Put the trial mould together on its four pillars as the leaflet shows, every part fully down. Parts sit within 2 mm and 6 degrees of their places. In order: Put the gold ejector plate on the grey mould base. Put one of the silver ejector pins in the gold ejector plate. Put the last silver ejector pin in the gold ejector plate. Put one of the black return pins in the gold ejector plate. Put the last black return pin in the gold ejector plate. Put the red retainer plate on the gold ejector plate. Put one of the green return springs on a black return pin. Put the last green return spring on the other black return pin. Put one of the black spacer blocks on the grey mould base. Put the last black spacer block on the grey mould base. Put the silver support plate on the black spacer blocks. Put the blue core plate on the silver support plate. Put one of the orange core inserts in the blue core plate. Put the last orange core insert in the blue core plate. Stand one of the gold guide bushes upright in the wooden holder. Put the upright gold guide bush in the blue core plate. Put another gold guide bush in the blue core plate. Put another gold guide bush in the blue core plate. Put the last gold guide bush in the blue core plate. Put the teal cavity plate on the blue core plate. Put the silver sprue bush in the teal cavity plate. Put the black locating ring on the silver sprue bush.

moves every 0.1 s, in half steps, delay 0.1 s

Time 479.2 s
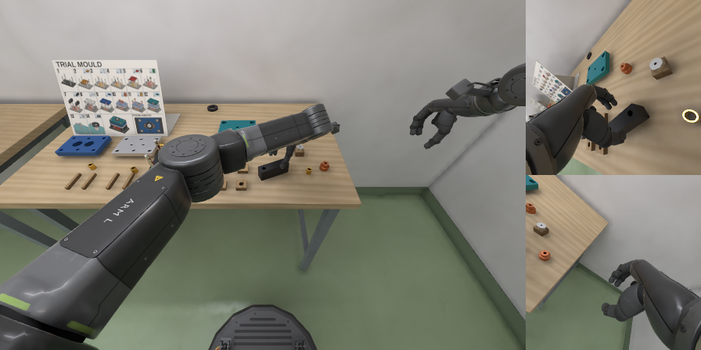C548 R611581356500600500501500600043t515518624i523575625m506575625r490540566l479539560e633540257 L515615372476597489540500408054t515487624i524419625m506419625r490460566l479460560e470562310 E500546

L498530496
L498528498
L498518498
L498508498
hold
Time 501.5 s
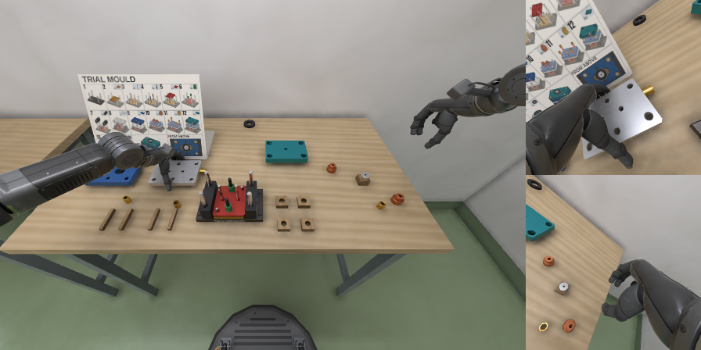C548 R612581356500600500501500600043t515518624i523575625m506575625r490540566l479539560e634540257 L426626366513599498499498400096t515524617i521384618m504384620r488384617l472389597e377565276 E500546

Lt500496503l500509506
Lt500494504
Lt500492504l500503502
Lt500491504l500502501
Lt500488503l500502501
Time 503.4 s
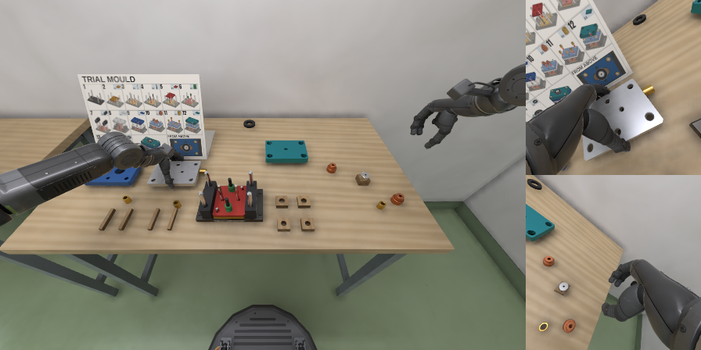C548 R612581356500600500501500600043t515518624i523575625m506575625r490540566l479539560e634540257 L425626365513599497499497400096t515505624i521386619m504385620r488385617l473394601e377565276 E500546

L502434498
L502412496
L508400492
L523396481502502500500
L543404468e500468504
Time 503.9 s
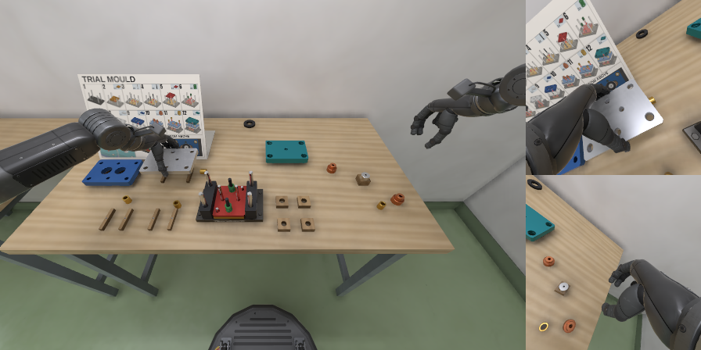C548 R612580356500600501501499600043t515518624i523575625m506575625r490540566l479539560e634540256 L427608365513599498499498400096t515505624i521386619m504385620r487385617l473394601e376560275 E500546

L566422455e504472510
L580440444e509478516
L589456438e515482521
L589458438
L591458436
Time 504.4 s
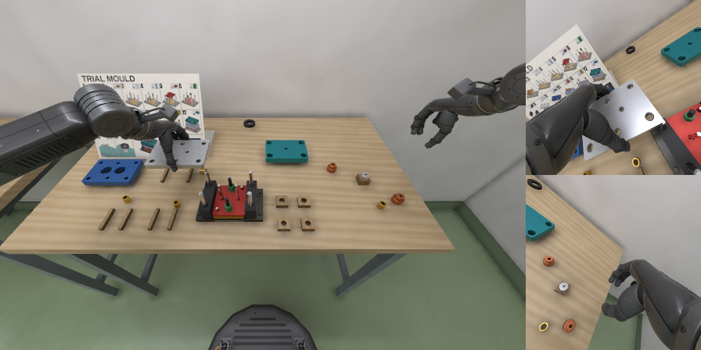C548 R612580356500600500501500600043t515518624i523575625m506575625r490540566l479539560e634540257 L444593353513599498499498400096t515505624i521386619m504385620r487385617l473393601e377554278 E500546

L589460436
L587460438500500498500t499470502r501505502
L587462438
L581478440e550482548
L574498447e548488544
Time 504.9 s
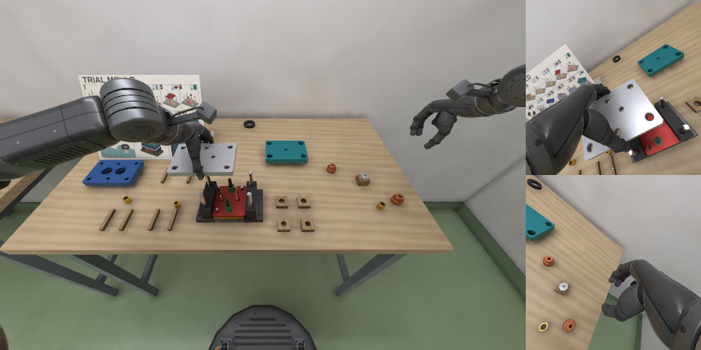C548 R612581356500600500501500600043t515518624i523575625m506575625r490540566l479539560e634540257 L467585339514599498499499400096t514506624i521386619m504385620r488385617l473393601e384551287 E500546

L554526461e536504532
L533544474e525522521
L513552485e512528509
L502544494e504524502
L498530498e498514498
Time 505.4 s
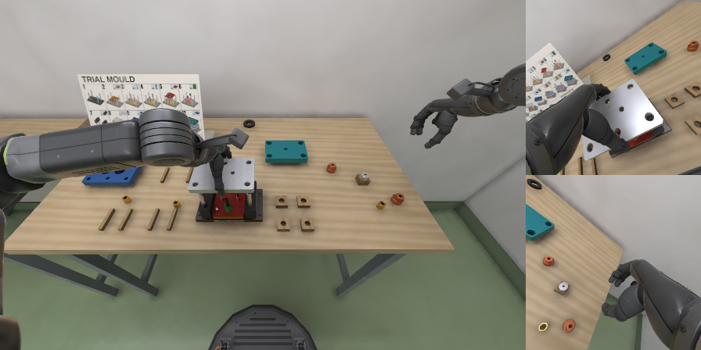C548 R612581356500600500501500600043t515518624i523575625m506575625r490540566l479539560e633540257 L477594333514599498499498400096t514506624i521386619m504385620r488385617l473393600e392553295 E500546

L498516498e496508498
L498502498e500502500
hold
hold
L498494498502500500500
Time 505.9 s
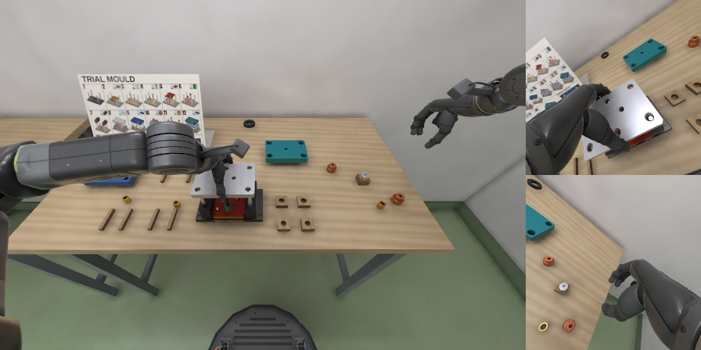C548 R612581356500600500501500600043t515518624i523575625m506575625r490540566l479539560e633540257 L477598333514599498499498400096t514506624i521386619m504385620r488385617l473393600e392555295 E500546

hold
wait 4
Lt501470502r499505502
hold
hold
L498498500500500502500
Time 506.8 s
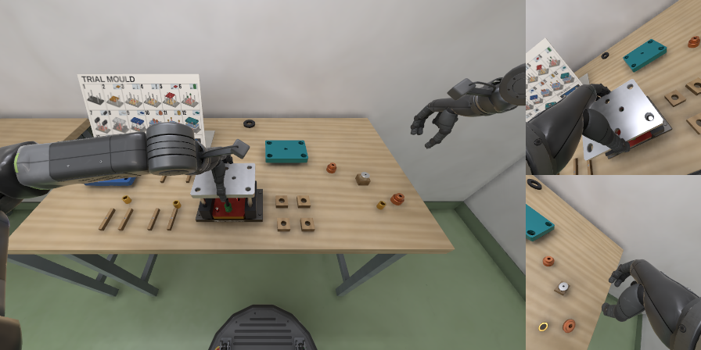C548 R612581356500600500501500600043t515518624i523575625m506575625r490540566l479539560e634540257 L477598333514599498499499400096t515506624i521386619m504385620r487386617l473392600e392555295 E500546

L500504502
L500510500
L500514498
L498518496
L498520498
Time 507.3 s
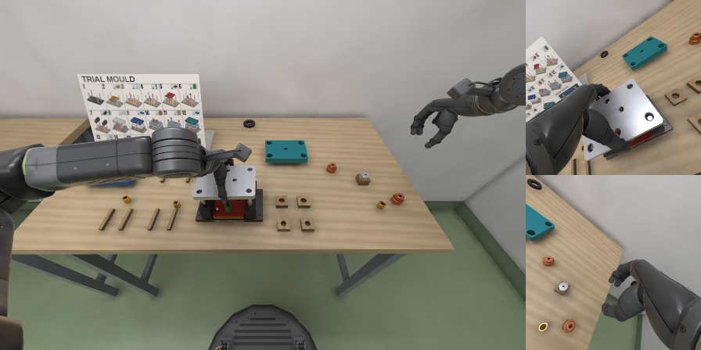C548 R612581356500600500501500600043t515518624i523575625m506575625r490540566l479539560e633540257 L478601333513599498499498400096t515506624i521386619m504385620r487386617l473392600e392557295 E500546

L498522498
L498524498
L498524498
L498524498
L498524498
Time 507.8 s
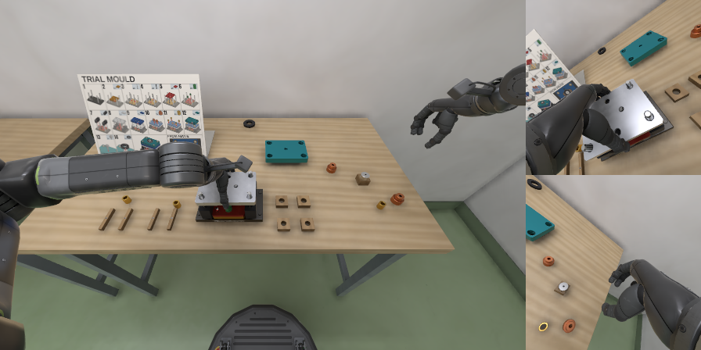C548 R612581356500600500501500600043t515518624i523575625m506575625r490540566l479539560e634540257 L478608333513599498499498400096t515506624i521386619m504385620r487386617l473392600e392560295 E500546

L498522498e500508498
L498520498e498506498
L498514498e500504500
L498506498
Lt500470502r501506502
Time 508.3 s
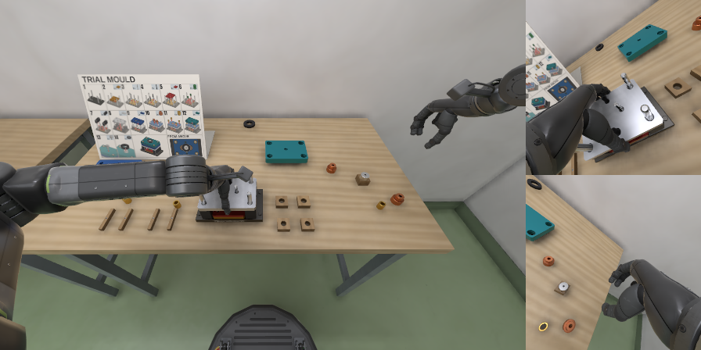C548 R612581356500600500501500600043t515518624i523575625m506575625r490540566l479539560e634540257 L478614333513599498499498400096t515506624i521386619m504386620r487386617l473392600e392563294 E500546

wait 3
L498500498t500485502i500508503m500504501r500503501l500499500
Lt500499500i499500500m499500500r499500500
Lt500501499i500499499m500499499r500499499
Lt500501500i500498499m500498499r500498499l500498499
Lt500501499i500498498m500498498r500498498l500497498
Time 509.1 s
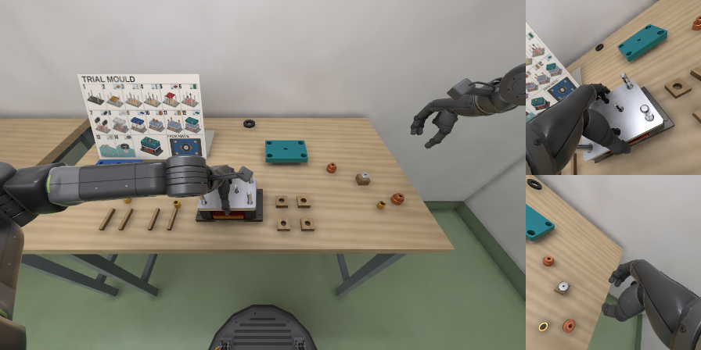C548 R612581356500600500501500600043t515518624i523575625m506575625r490540566l479539560e633540257 L478614333513599498499499400096t515508623i521384618m504384619r487385617l473391599e392564295 E500546

Lt500502499i500497498m500497498r500497498l500497498
Lt500512494i500492493m500491493r500492494l500492493
Lt500517492i500492495m500492495r500492494
Lt501517492i500496497m500496497l499495495
Lt499510495l499496496
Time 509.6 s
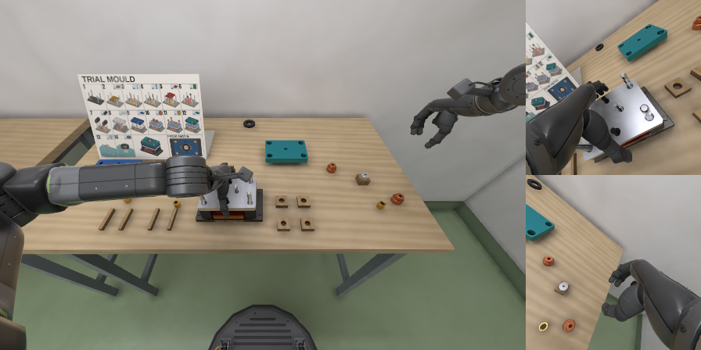C548 R612581356500600500501500600043t515518624i523575625m506575625r490540566l479539560e633540257 L478614333513599498499499400096t515522617i521375612m504376613r487376610l472383592e392564295 E500546

Lt500505497i500501501
Lt500503498
hold
hold
Lt500501499
hold
L496498498
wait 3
L498490498t500504496i500494495m500494496r501495495l499498498
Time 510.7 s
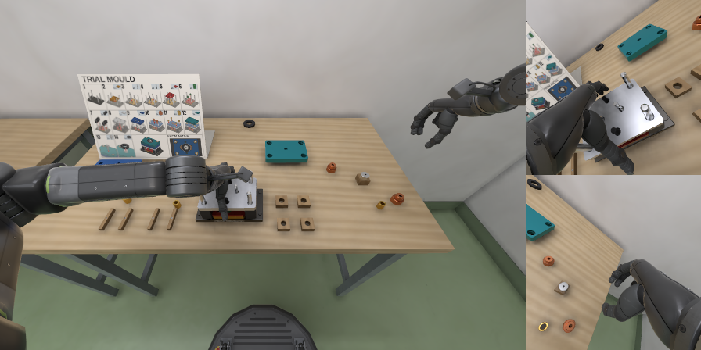C548 R612581356500600500501500600043t515518624i523575625m506575625r490540566l479539560e633540257 L477614333513599498499499400096t515531612i521376612m504376613r487375609l471379589e392564294 E500546

L496476498t500506494m500494495r501494495l499498497
L490448500r500495496l498495494
L476430505l499496496
L445436517i500500499
L413460528e437472443
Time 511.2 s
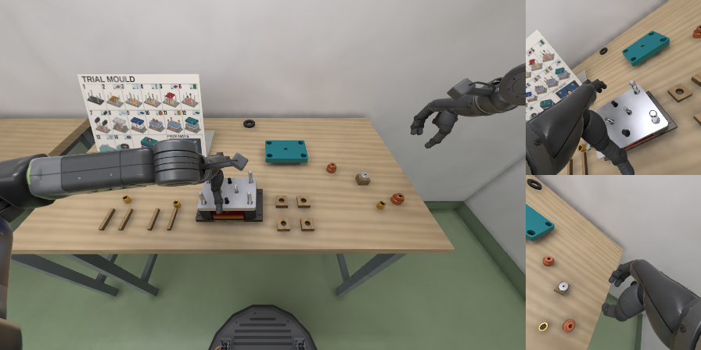C548 R612581356500600500501500600043t515518624i523575625m506575625r490540566l479539560e633540257 L475604334513599499499499400096t515536606i521370608m503370608r487369604l469375584e390560294 E500546

L391486535e427484425
L386502537e430492421
L386510537
L386510537
L386510537
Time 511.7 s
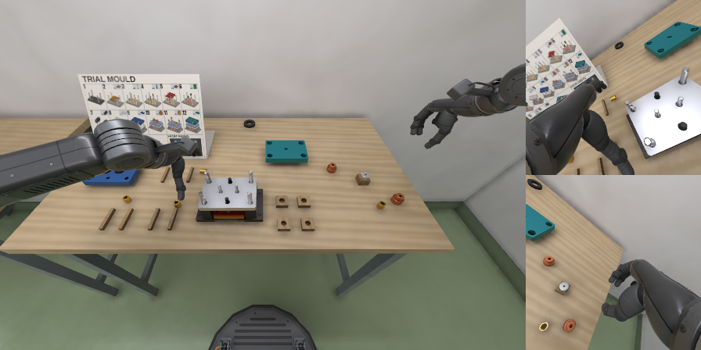C548 R612580356500600500501500600043t515518624i523575625m506575625r490540566l479539560e634540257 L449603342513599498499498400096t515537606i521371607m503370608r487369604l469375583e376556277 E500546

L386512537
L386512537
L386510539
L386510537
L386510539e489492474
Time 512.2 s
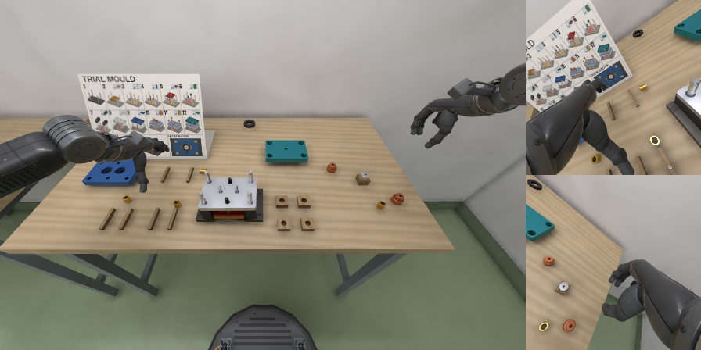C548 R612580356500600501501499600043t515518624i523575625m506575625r490540566l479539560e634540257 L421606351513599498499498400096t515537606i521371607m503370608r487369604l469375583e369556263 E500546

L386510537
L388508537
L388510537
L388512537500500500500
L388510539
